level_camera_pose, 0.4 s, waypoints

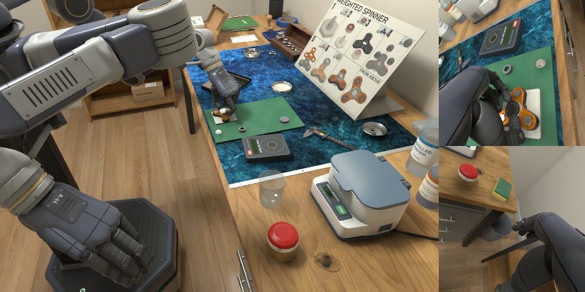R -184 407 247, 0 100 0, 97 0 -26, 96, tips 15 -12 123, 21 106 124, 4 106 125, -13 107 122, -28 104 102. L -12 566 838, 0 100 1, -66 0 75, 12, tips 17 -28 107, 18 -66 108, 7 -44 65, -10 -41 58, -21 -41 53. Base. Camera 594, -3 65 76, 100 5 0
R454602312500600500597500474096t500500500i500500500m500500500r500500500l500500500 L497642460500600501434500575012t500500500i500500500m500500500r500500500l500500500 B500500500

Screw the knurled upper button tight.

L497642459500600501516499599000t501495498i501507498m500499499r499498498l500500499
